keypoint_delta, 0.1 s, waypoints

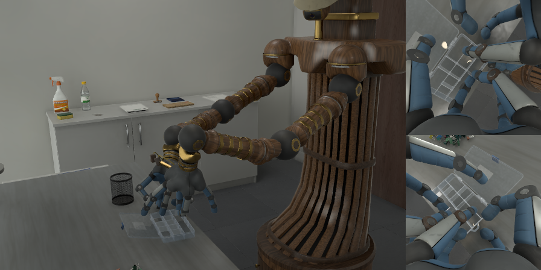R -150 632 1322, -13 71 -69, -35 62 71, 15, tips 0 0 179, 35 0 132, 0 34 132, -35 0 132. L -90 618 1293, -18 94 28, -20 -31 93, 0, tips 0 7 177, 116 0 177, -1 -7 176, -116 0 177. Camera 667, -1 27 96, 100 3 0

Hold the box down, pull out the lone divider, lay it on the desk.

R500488498498507507501501501t500502499i500500500m500500500r500500500 L502501499496500500497500500t499473479i500500500m503536469r500500500
